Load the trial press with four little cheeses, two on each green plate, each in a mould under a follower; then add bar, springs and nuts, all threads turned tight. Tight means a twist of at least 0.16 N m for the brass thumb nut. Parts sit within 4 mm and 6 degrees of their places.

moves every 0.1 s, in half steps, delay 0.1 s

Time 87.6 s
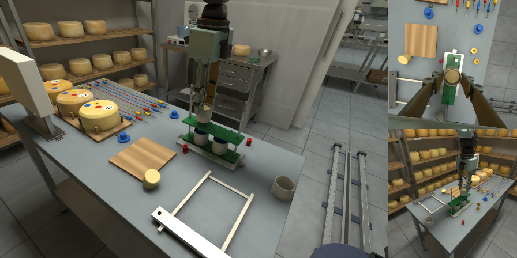C534 R518581400499600500557500582056e604422366

R500522500
R500522500
R500516500
R500510500
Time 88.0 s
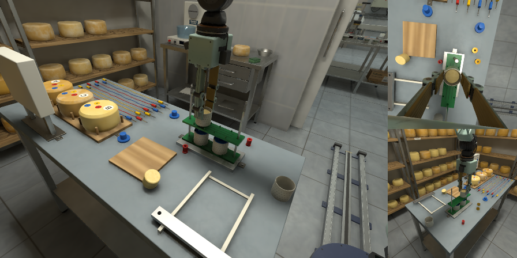C534 R519585400500600500557500582056e602424367

hold
R500502500500500500511
hold
hold
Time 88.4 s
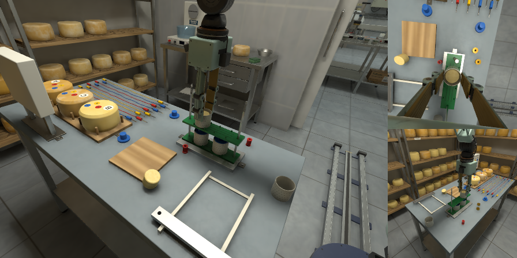C534 R519586400499600500557500582063e602425367

hold
R500500500
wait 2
R500488500
R500474500501500502500
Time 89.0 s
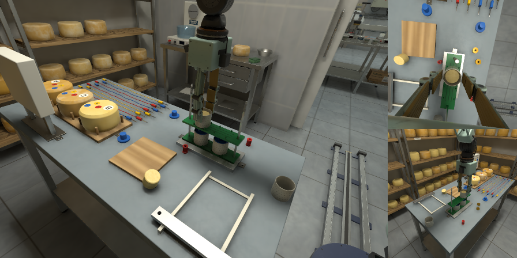C534 R519587400500600500557500582067e602424367

R500450500501500504500
R499432498503500505500
R493432487503500505500
R485446475506500507500
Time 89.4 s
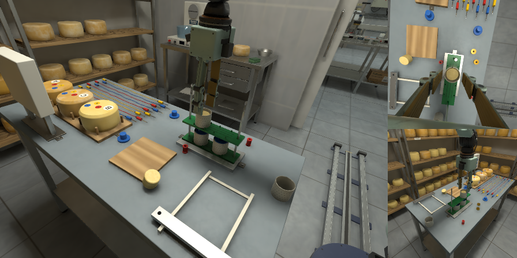C534 R518575400496600502557501582067e609417364

R470482458506500509500
R461514440507500511500
R454542427507500511500
R450552420507500511500
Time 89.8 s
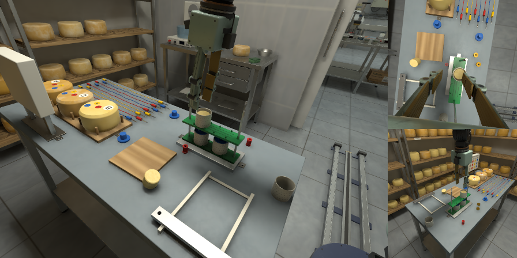C534 R512573390490599506557501582067e607416355

R449554418507500513500
R448554421507500513500
R449554418506500513500
R450556420506500513500
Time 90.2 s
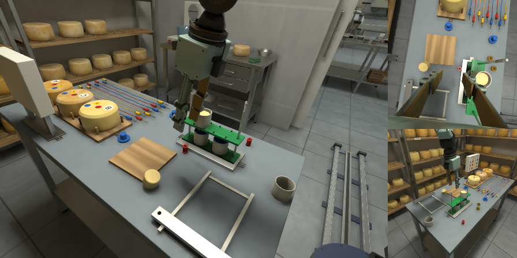C534 R503583375484598511557500582067e601420348

R449556418506498515500
R449556418506498515500
R451554424506500513500
R455552431505500511500
